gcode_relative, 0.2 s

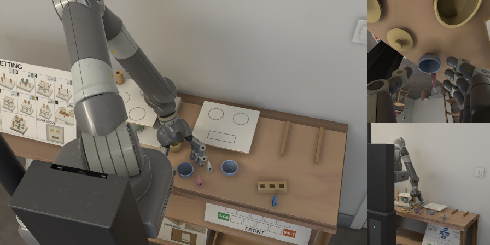R 366 -47 77, -29 -29 -91, 71 -71 0, 72, tips 0 -48 176, 30 46 178, 0 46 178, -30 46 178. Camera -404 -336 1302, 60 21 -77, 25 -97 -7

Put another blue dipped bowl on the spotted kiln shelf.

G91 G1 X-0.1 Y-0.1 Z-16.9 A0.0 B0.0 C0.0 S72.0
